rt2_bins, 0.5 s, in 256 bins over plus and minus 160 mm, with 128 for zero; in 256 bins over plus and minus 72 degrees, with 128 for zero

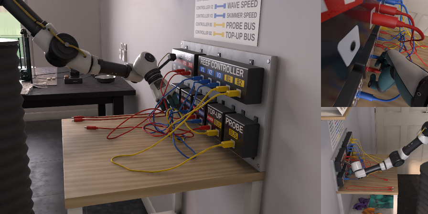R 444 -646 48, 37 -30 -88, -63 -77 0, 13, tips 17 27 107, 17 67 108, 6 44 71, -10 41 62, -21 40 56. Base. Camera -513 -1307 373, 76 59 -26, 62 -79 1

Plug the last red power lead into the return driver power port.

0 96 157 163 129 131 135 221 128 128 128 128 128 128 128 128 129 128 128 131 128 127 130 128 128 128
